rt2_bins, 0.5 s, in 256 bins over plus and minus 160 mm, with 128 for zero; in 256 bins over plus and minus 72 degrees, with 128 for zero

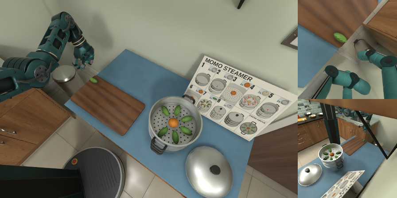R 369 459 168, -20 22 -96, -64 71 29, 46, tips 0 30 107, 27 16 152, -28 16 152. Base. Camera 437 -174 739, 23 44 -87, 90 -44 1

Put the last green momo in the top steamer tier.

0 128 128 99 128 128 128 177 128 128 128 128 128 128 128 128 128 128 128 128
